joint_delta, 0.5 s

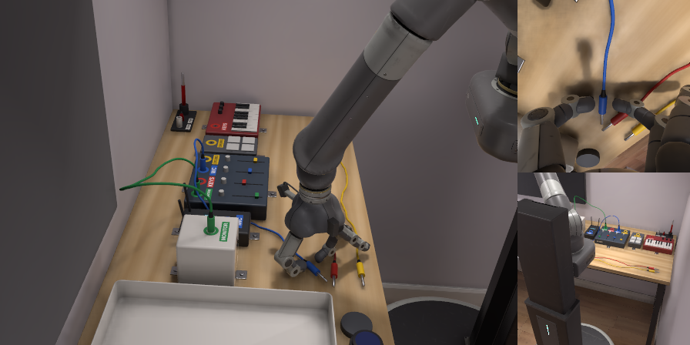R joints -56 55 -25 109 -127 -34 -37, 456 273 812, -4 -3 -100, -70 -71 5, 26, tips 0 -26 158, 30 125 157, 0 24 160, -30 122 159. Torso joints 849. Base. Camera 436 1126 1564, 13 -83 -54, -98 -18 4

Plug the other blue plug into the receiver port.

R505510507496504510491493t500504500i500500500m500496500r500503497 B500500500
